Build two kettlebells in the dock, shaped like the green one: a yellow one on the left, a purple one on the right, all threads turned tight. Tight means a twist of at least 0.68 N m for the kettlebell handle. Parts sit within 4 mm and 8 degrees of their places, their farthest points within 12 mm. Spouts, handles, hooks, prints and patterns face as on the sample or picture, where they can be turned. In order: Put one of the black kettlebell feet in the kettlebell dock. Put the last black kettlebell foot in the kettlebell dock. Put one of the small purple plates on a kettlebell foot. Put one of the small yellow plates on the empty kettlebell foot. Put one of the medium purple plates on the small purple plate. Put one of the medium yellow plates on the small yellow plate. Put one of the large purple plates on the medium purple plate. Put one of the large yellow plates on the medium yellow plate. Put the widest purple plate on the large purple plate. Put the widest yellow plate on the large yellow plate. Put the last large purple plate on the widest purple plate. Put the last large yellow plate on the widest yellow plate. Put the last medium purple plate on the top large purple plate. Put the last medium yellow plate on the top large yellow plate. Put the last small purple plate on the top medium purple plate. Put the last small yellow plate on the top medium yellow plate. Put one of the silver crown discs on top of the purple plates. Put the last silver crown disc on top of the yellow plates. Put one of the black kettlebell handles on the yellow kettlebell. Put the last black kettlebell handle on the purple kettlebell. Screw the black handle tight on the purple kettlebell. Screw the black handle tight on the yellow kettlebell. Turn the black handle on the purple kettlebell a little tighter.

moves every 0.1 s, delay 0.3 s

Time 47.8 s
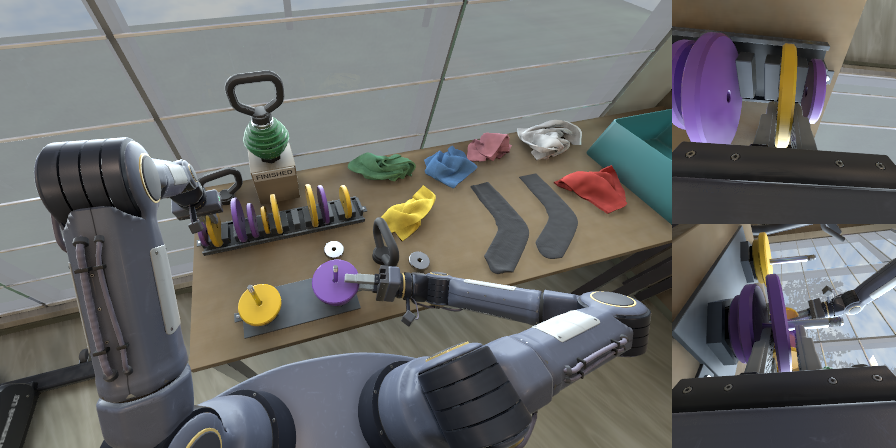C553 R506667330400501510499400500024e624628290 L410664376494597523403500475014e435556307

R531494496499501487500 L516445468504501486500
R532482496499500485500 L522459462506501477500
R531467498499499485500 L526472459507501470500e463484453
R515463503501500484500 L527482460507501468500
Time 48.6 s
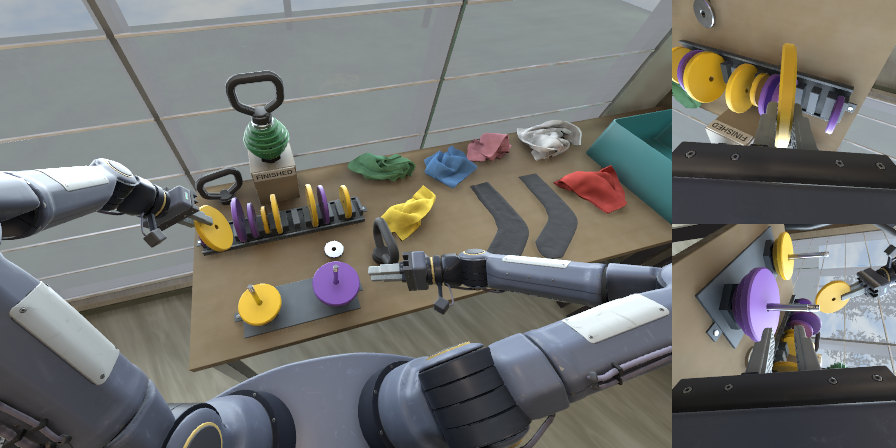C553 R519654331408537510463407500022e621583287 L424638351543584533417551480014e418539274

R451489522507499483500e447464541 L523493466507501471500
R458492520506500485500e444466532 L519495470506501474500
R461494519506500486500e438464524 L518497472506501475500
R463495517505500487500e437467516 L515499474505501478500
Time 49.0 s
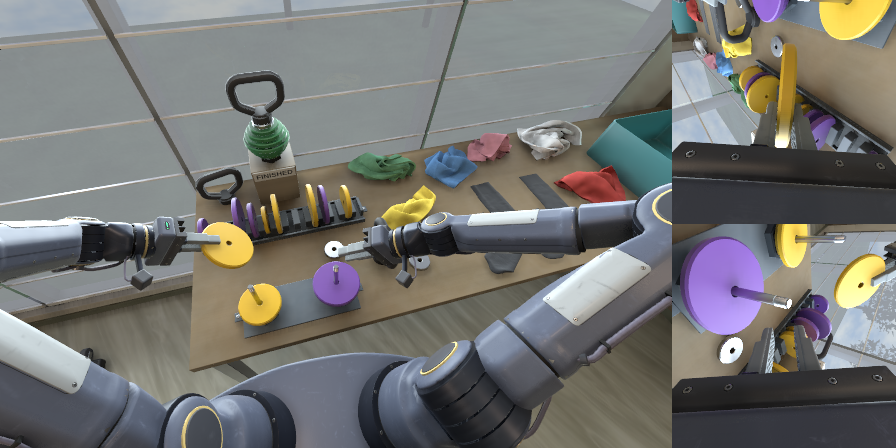C553 R500647340420559513440420492022e602566303 L434636337574555539445583487014e409541270

R464495515505500488500e435469509 L515499475505501479500
R464495515506500487500e433472504 L514500476505501479500
R464497516506500487500 L512503479504501482500
R463498517505500487500 L510506481504501484500
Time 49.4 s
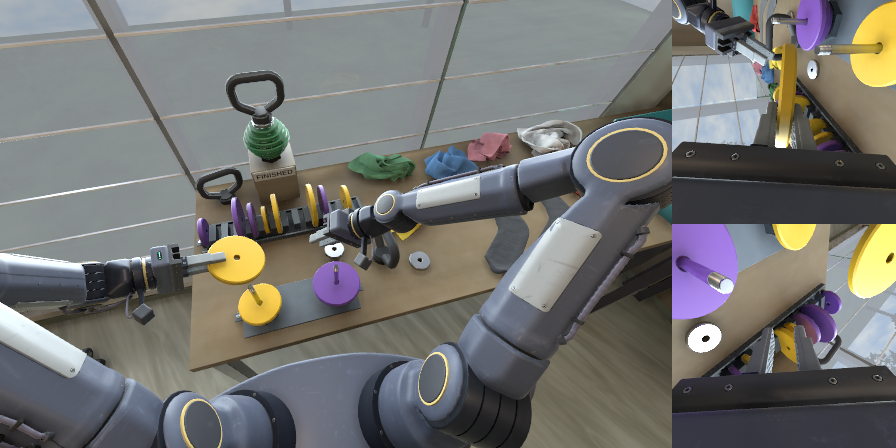C553 R484645348432572518426434486022e577552311 L441636326587527541473596494014e401548275

R461498517505500486500e432489496 L509508483504501486500
R454499520507499483500e425496495 L506512488503500489500
R447500525508499481500 L505514494
R440502527509499479500 L503510497
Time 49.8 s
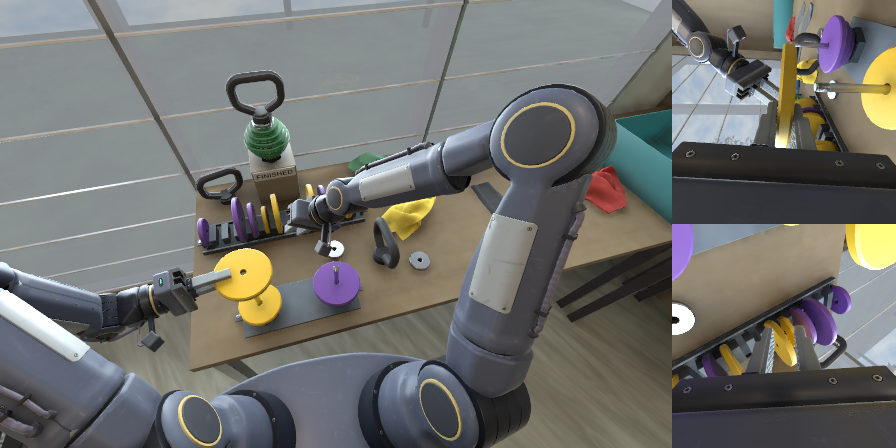C553 R469645356447582523415450482022e549544310 L445640319591506542494600499014e392559282

R442504526508500479500
R445505525508500480500
R451506523507500482500
R465510518505500487500
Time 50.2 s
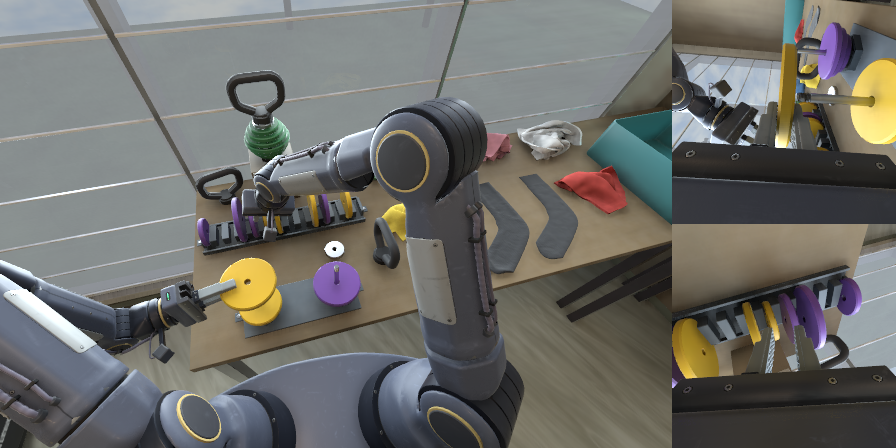C553 R446646367472590532405478477022e515550308 L446645317591502542498600500014e389566285

R480513511503500493500
R493510506 L502497499501500497500
R498504501501499499500
hold
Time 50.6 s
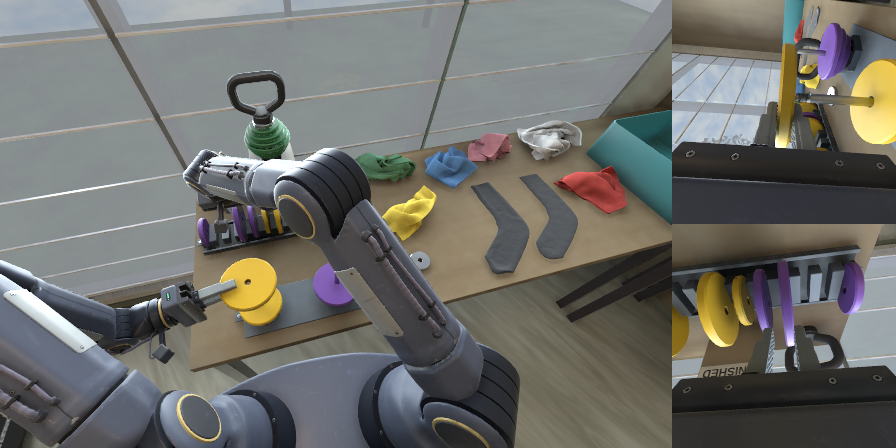C553 R431649375490591539403499476022e495565308 L446645317591502542498600500014e390566285

R501499498500500500500 L501496499
R501500499
R500506502 L502497500
R499514505500499501500 L502499500
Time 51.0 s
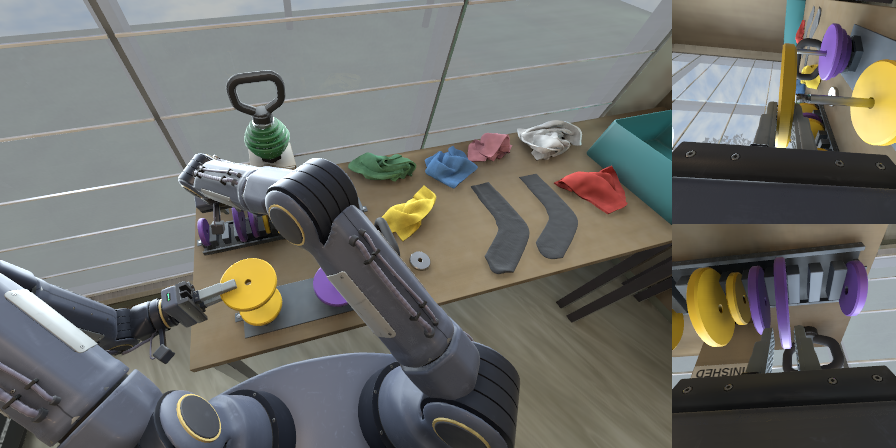C553 R430651376490591540403501475022e494567308 L446645317591501542499600500014e389566285

R499522508 L502504500
R498526510 L502508499
R498524510 L502514499
R499518507 L501518499
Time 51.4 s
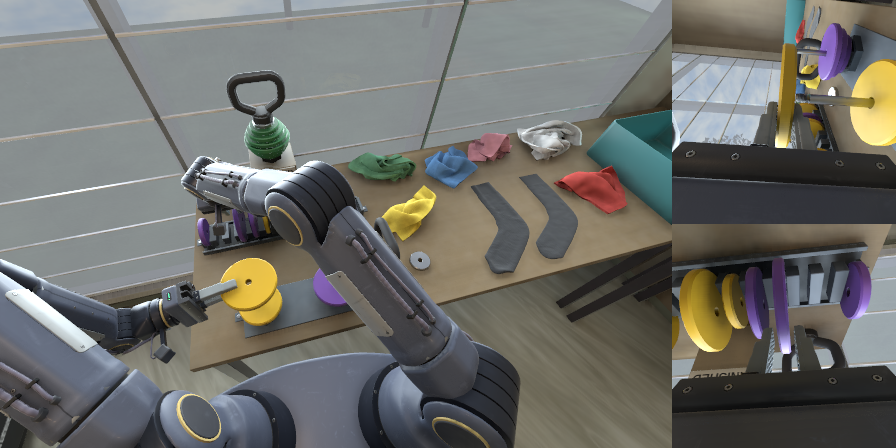C553 R429656378489591539403500475022e492571310 L446646317591501542499600500014e389567286

R500509504 L501527499
L501534499
R501499499 L501532499
L501524499e495531511
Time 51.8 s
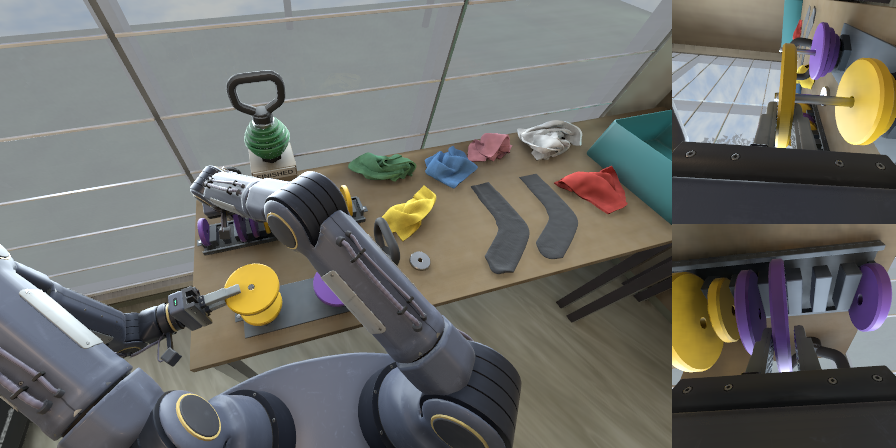C553 R428664381490591539403500475022e490578313 L446655317591501542499600500014e385576290

L502511499
hold
hold
hold
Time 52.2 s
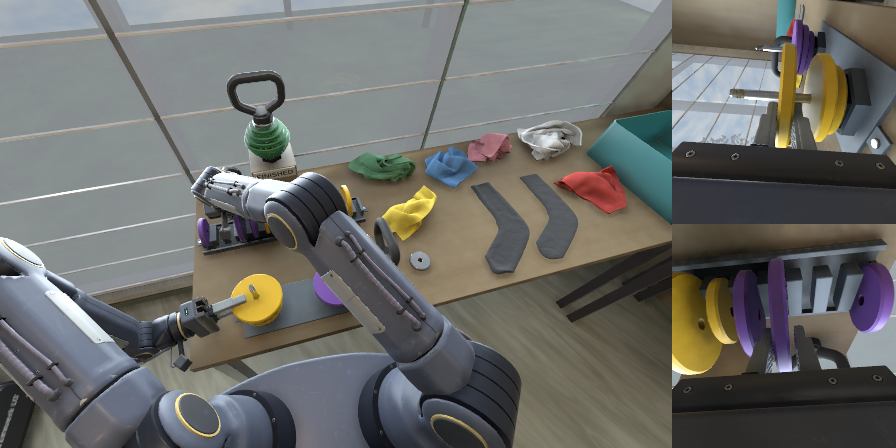C553 R428664381489591540403500475022e490577313 L446667317591501542499600500014e383588294

hold
L501497500501500497500
L502496500
L503496500
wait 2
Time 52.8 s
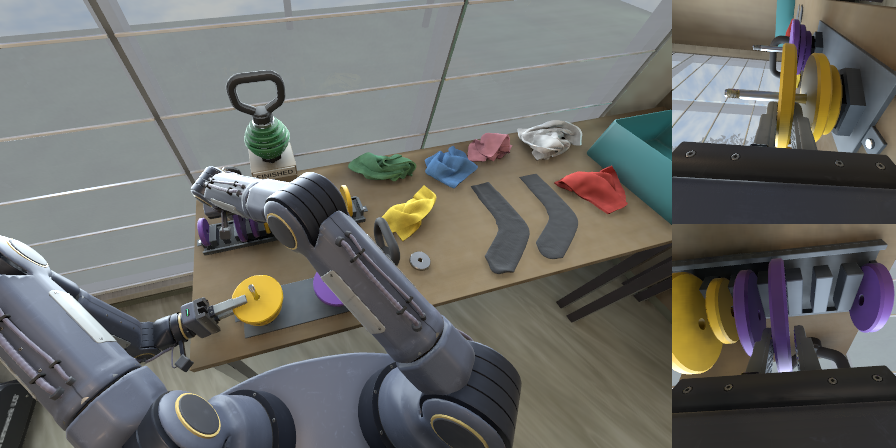C553 R428664381489591540403500475022e490577313 L446667317591501541499600500014e383589294

R502499499500500500478 L503498500500500499510
L502498500500500499508
hold
hold
hold
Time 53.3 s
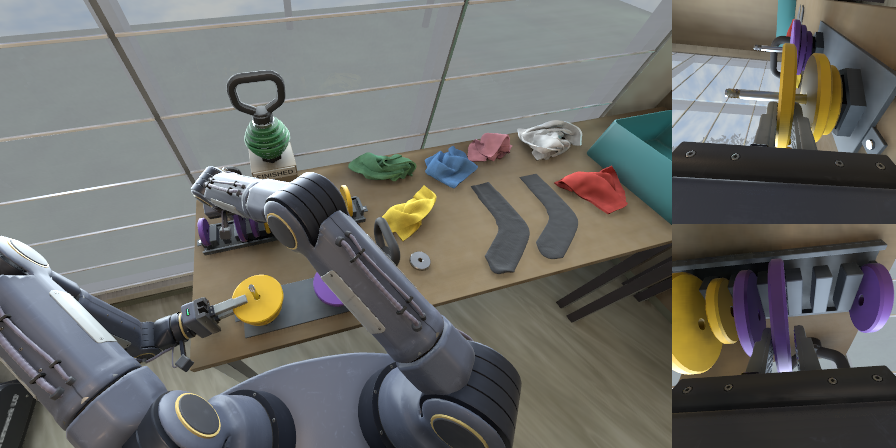C553 R428664381490591539403500475022e491577313 L447667317591502541499600499014e383588294

hold
R501495497
R502488492
R505475483
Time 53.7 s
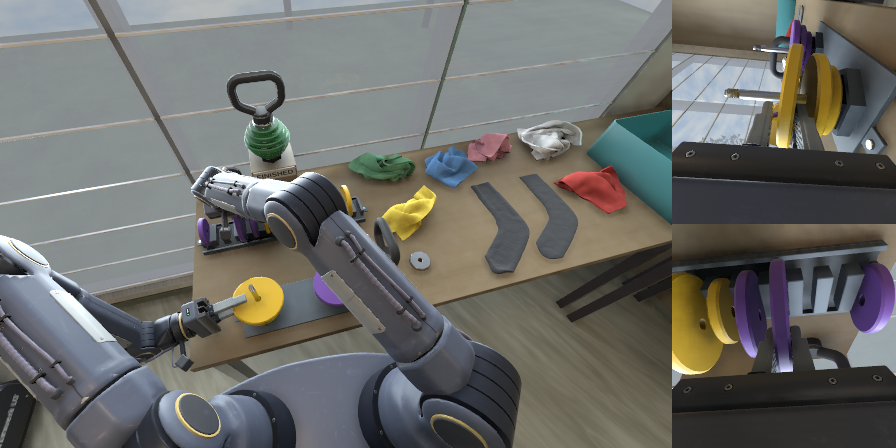C553 R429664381490591539403500475014e490577313 L447667317591501541499600499024e383589294

R507456475
R510439468501500502500
R515436465500500504500
R524444470499500508500 L499498498500500501500
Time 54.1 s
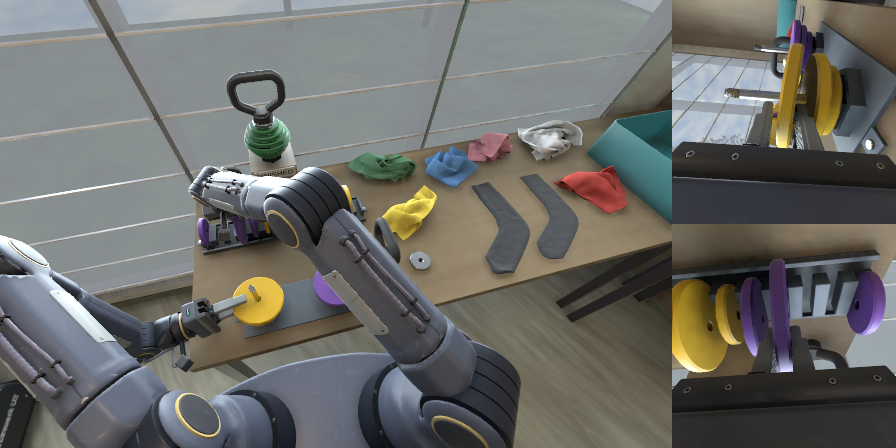C553 R430657375490592538403500475014e493569309 L447667317591501541500600499024e383588294

R537458480497499515500 L492499494498500505500
R549473492494499522500 L483499490495500510500
R557487501492500527500 L476499488493500515500
R555495504492500528500e585492525 L477498491493500516500
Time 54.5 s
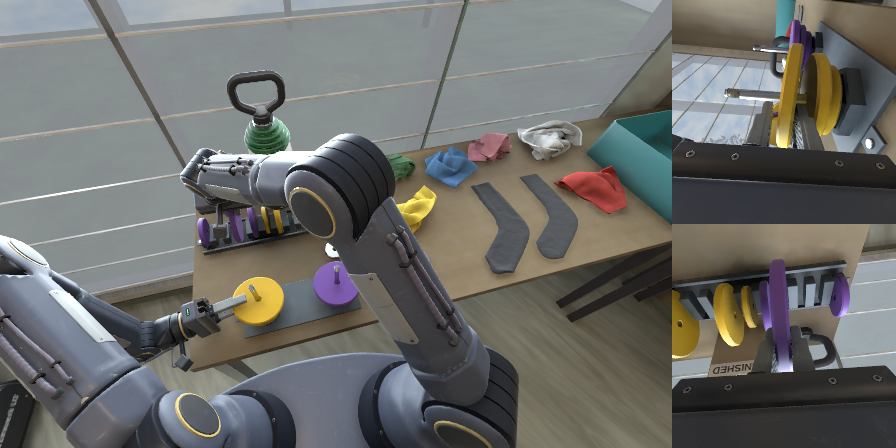C553 R439638363479591535404488474014e509549301 L446667317591504541496600499024e384587294

R547497501494500525500e575502521 L487496497494500514500
R537496497496500521500e566509517 L495494503496500512500
R534496494496500519500e566516516 L501494507496500511500
R534497492495501519500e569524515 L507494514497500511500
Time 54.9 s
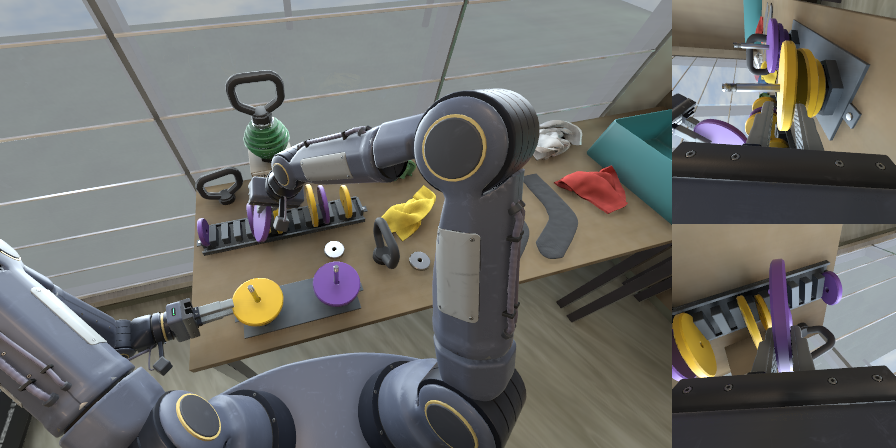C553 R460637364447581524415452477014e542544310 L437666314588526540476597490022e387573289

R533497489495501520500e572531512 L514494521498500512500
R532497486495500520500e572537507 L518494525498500512500
R533497483495499521500e573545503 L519493528498500513500
R533496479494499522500e571550495 L521493531498500515500
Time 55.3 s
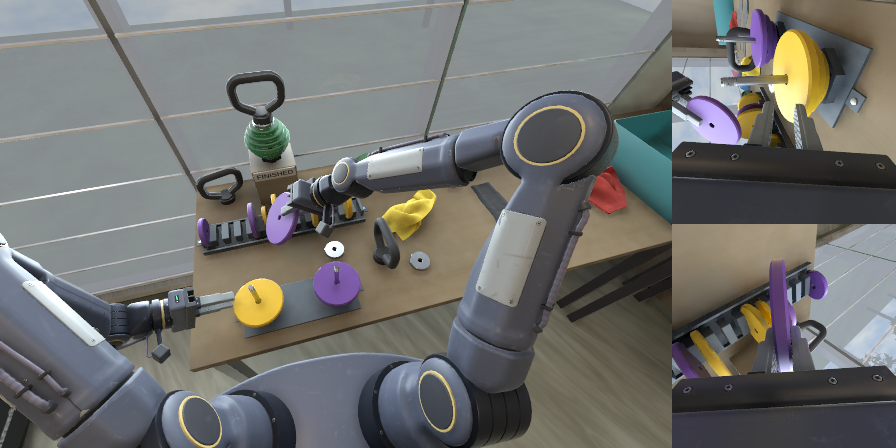C553 R473637360428567520430431481014e569552315 L440664320583541538461591486022e395562289

R535496473493499524500e570554486 L523492535497500517500
R537496468493499526500e565559477 L525491539497499518500
R540497460492499529500 L528489546496500521500
R540498456492499530500 L531487551496500523500
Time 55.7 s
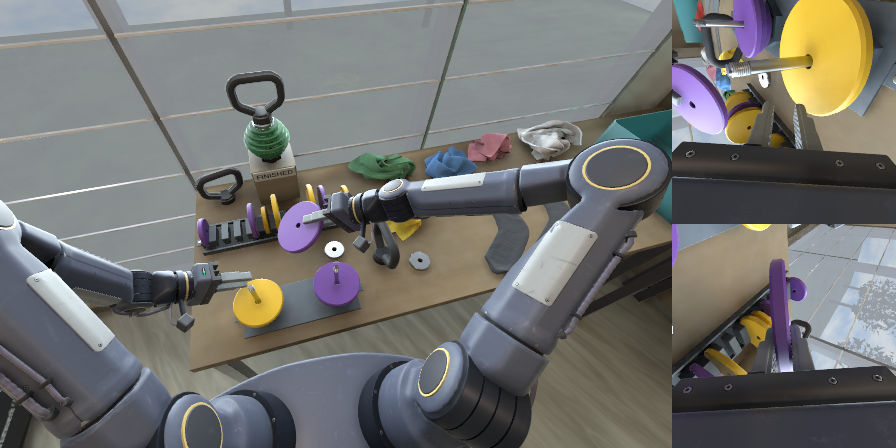C553 R486638353412545514453412488014e597571313 L448661332572559536443580482022e408552289

R535502458493499527500 L532486553496500524500
R524509467495499521500 L531486553496499524500e583492514
R512515481497499513500 L531485554496499524500e595502514
R503514491 L531485553497500524500e597514512
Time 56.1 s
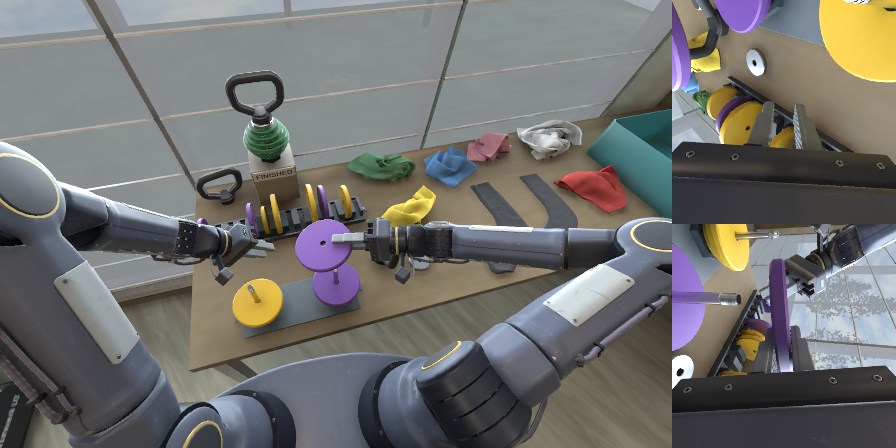C553 R502639337401511511489401497014e620595297 L460657353550580532421558479022e429544291

R498507495499499503500 L531484553497500525500
L530484550496499524500
L527485545496499521500
L520491536498499517500
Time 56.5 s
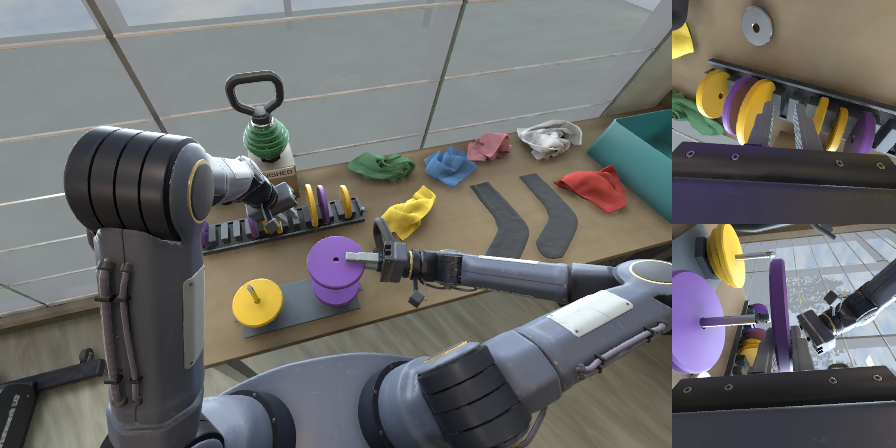C553 R505645333401502510498400500014e623605293 L473651376520594527406526477022e467549296

L513500525499500511500
L506505513500500505500
hold
L499500500
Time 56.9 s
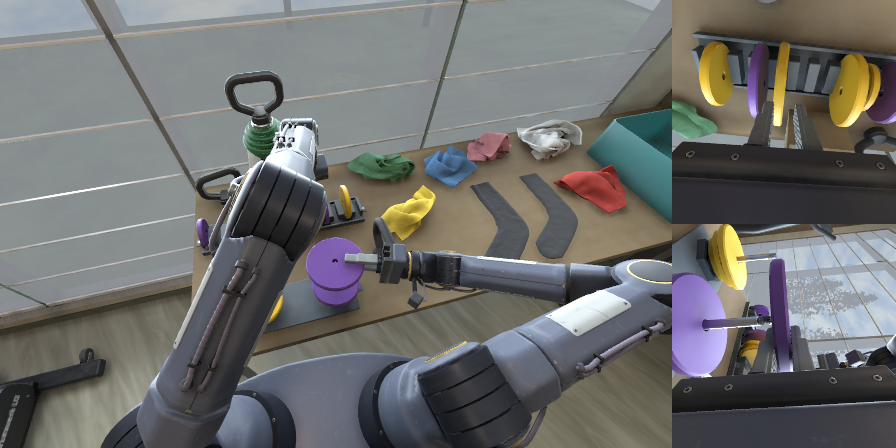C553 R505645332401502510498400500014e623605293 L482648391495597523403501475022e485565303

hold
hold
L499499499500500500500
L499500499
R499497498 L498506501
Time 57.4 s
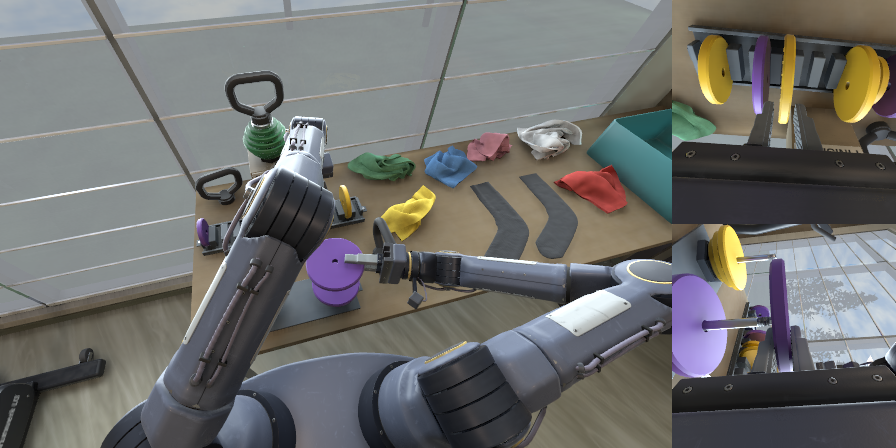C553 R505645332401502510498400500014e623605293 L482649392494597523403500475022e485567304

R499499498 L497515503
R499503499 L496523504
R499506499 L497527505
R499510499 L498526505
R499514499500500503500 L498520504
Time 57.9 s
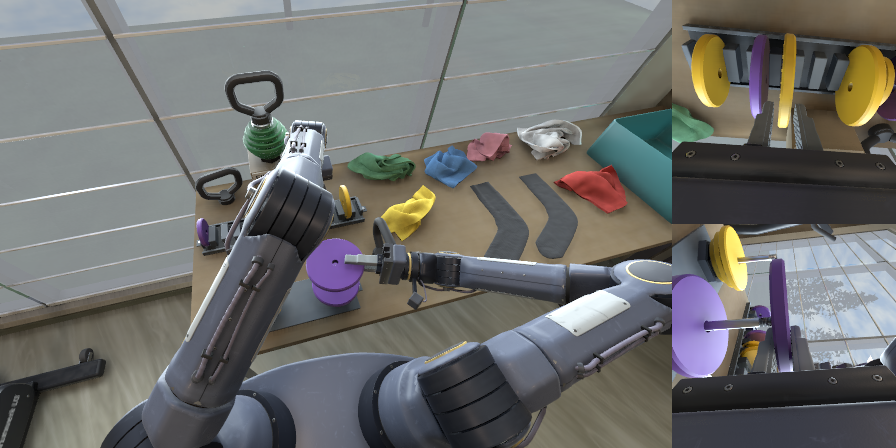C553 R505647332401502510498400500014e623606294 L482654394494597523403500475022e485570307

R498521498 L498510502
R498528498
R499527499 L499500499
R499518499
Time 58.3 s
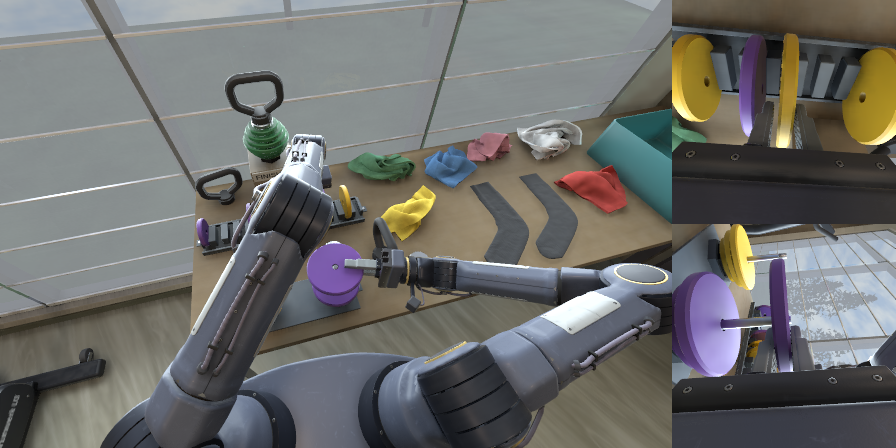C553 R505654332400501509499400500014e623613295 L481663396494597523403500475022e485575310

R499507499
hold
hold
R499496499
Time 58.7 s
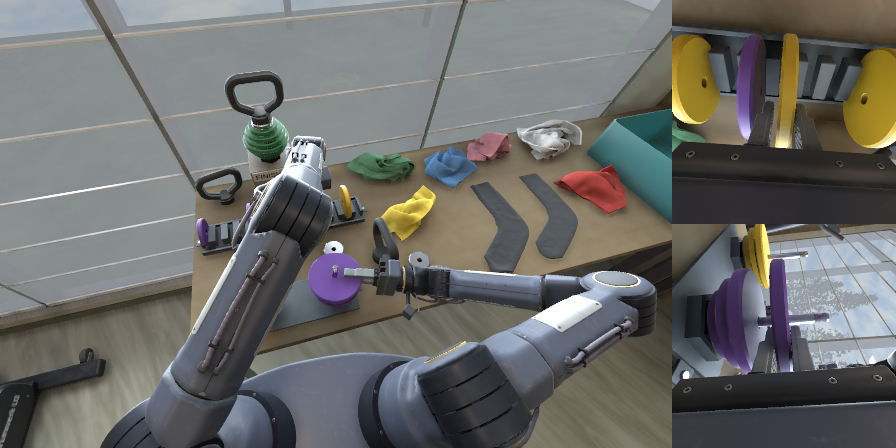C553 R505663332400501510499400500014e622620296 L481663396494597523403500475022e485575310

hold
L499499498
L498499498
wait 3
R499498499500500502510 L499499499500500500478
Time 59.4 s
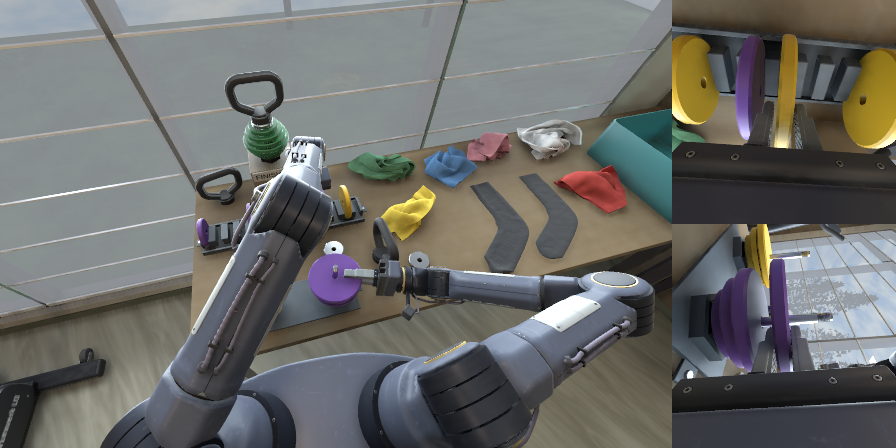C553 R505663332400502510498400500014e622620296 L481663396494597523403500475022e485575310

R499498499500500502508
hold
hold
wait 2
R502499498500501500500 L499495497
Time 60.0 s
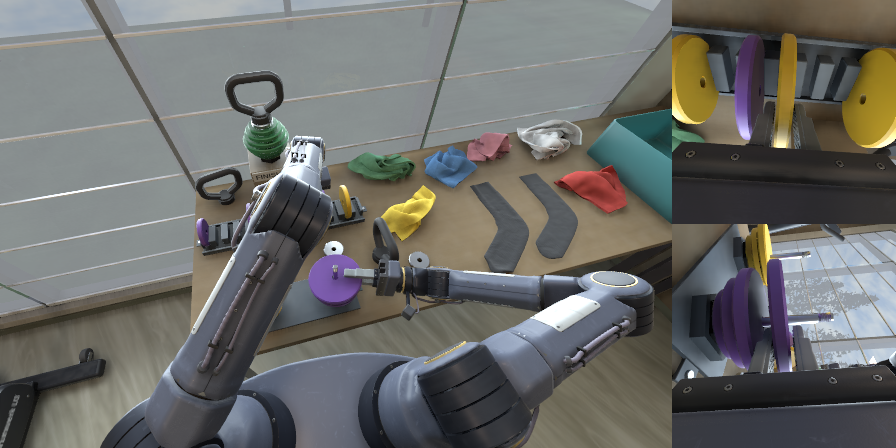C553 R505663332400501509499400500024e622620296 L481663396494597523403500475014e485575310

R510499497499502497500 L500487494
R520500495499503493500 L501472488e505484487
R528500494498504489500 L502451482501500500500e504471478
R531496494498504486500 L499442474502500496500e495457470
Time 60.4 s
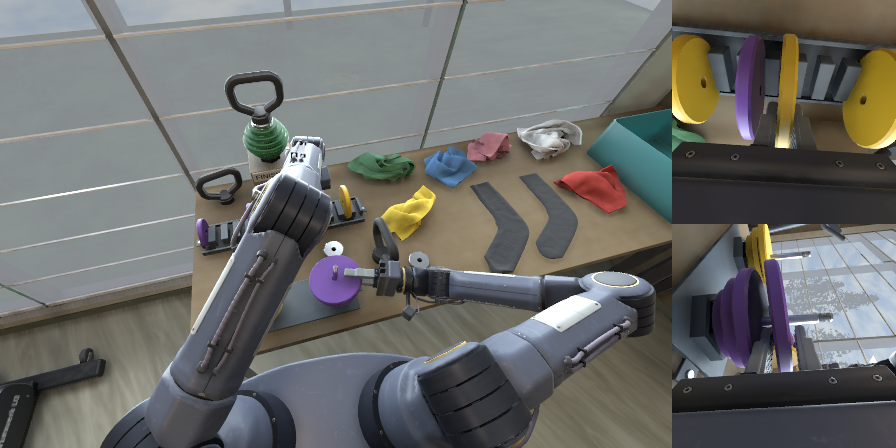C553 R506664331401504510497400500023e623618295 L481663395495597523403501475014e485574309

R531488495498503483500 L493450465504500488500e478447466
R523481503500501480500 L485462456505501479500e456442466
R505478517502499478500 L478479449506501472500e430445470
R489477530503497477500 L474489447507501468500
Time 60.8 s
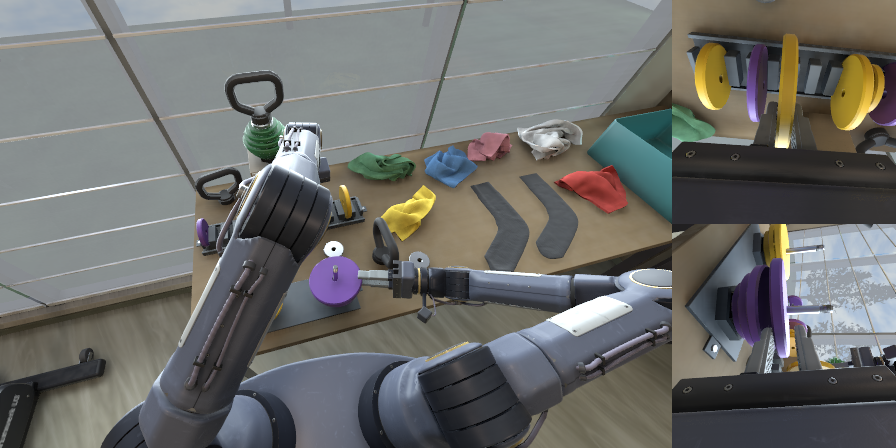C553 R517662330404522515478403504022e624598288 L480646385502597525403509475014e482558298

R480476539504497476500 L473495447507501468500
R477476544506496474500e437437527 L473493447507501468500
R475478545507496474500e437450524 L474492449507501469500
R476481545506496474500e440463522 L476491451507501469500
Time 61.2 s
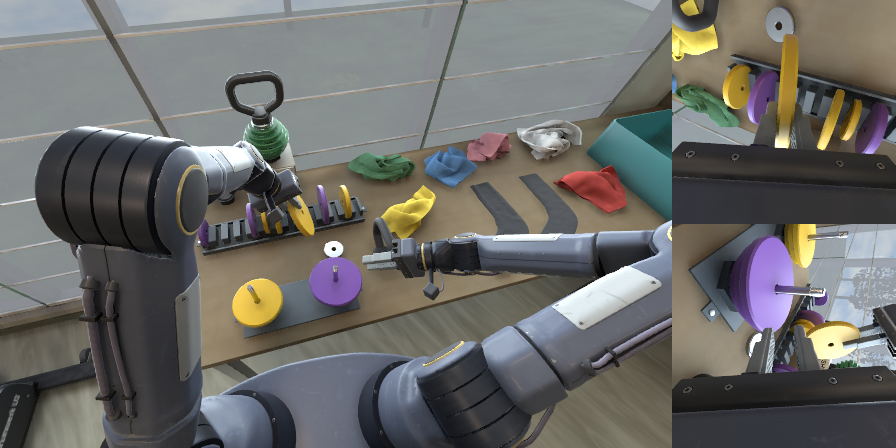C553 R516653341415552513448415499022e609568296 L471642365541585533415549480014e448539287

R477486545506496474500e443475524 L477491454507501469500
R476490546506496473500e444486527 L476491453507501469500
R475494549507496472500e441495531 L473491451508501467500
R475499551507496470500e433502534 L472490449508501466500
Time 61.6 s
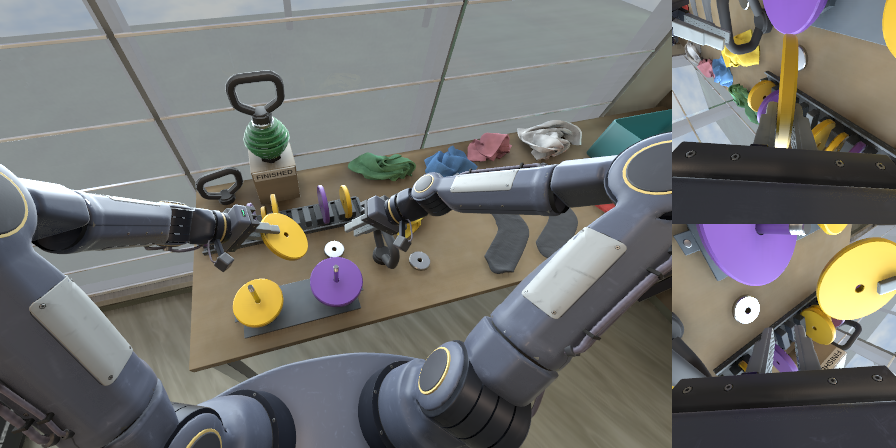C553 R507646360439578514421440489022e585552305 L461641345572558539442581486014e421540281

R475503553507496469500e424508533 L473494451508501467500
R476507549506496471500e424515530 L476500458507501472500
R482511536505497479500 L484508472504500480500
R490514522503498487500 L493513484502500488500
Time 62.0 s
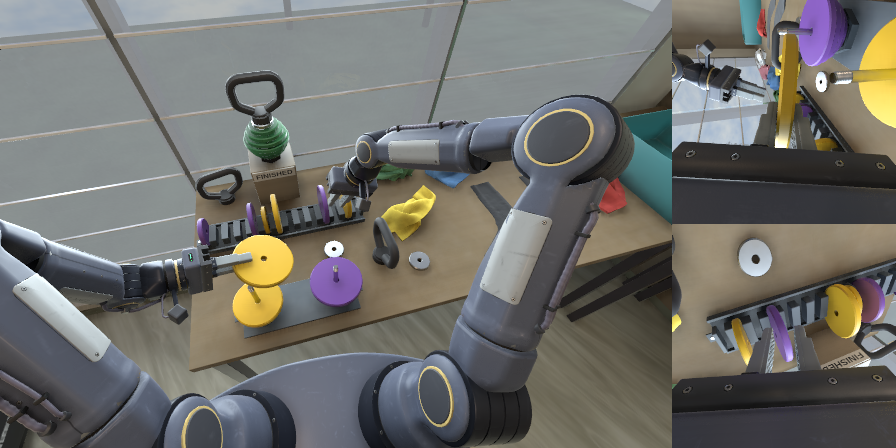C553 R497645381474595519405478479022e559552318 L450639325589519541481598496014e404551285

R498512509501499494500 L501510494
R501506502 L503503497501501496500
R501501499 L502497499
hold
